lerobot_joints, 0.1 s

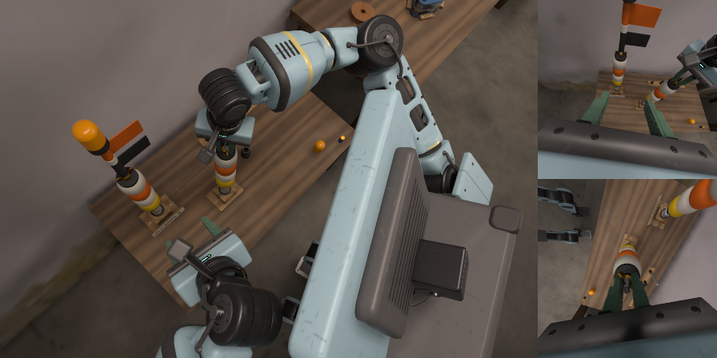R joints 152 25 -106 88 117 -90 131, 533 -120 1013, -1 0 -100, 95 30 -1, 16. L joints 128 35 -52 123 77 -100 -124, 482 101 1127, 63 -31 -71, -44 -90 0, 60. Torso joints 329. Base. Camera 390 144 1698, 3 -33 -94, -89 -44 13
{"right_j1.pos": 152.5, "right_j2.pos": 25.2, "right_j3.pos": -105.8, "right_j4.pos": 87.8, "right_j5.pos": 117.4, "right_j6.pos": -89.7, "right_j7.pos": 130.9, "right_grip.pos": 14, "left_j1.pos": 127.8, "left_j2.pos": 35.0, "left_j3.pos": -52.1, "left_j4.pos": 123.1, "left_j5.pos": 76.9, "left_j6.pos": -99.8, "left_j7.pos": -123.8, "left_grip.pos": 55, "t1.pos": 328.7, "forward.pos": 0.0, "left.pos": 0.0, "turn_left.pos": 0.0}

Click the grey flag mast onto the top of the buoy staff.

{"right_j1.pos": 152.1, "right_j2.pos": 25.3, "right_j3.pos": -105.1, "right_j4.pos": 87.8, "right_j5.pos": 116.9, "right_j6.pos": -90.2, "right_j7.pos": 119.7, "right_grip.pos": 45, "left_j1.pos": 128.0, "left_j2.pos": 35.0, "left_j3.pos": -52.1, "left_j4.pos": 123.1, "left_j5.pos": 76.9, "left_j6.pos": -99.9, "left_j7.pos": -123.8, "left_grip.pos": 55, "t1.pos": 328.1, "forward.pos": 0.0, "left.pos": 0.1, "turn_left.pos": 0.0}
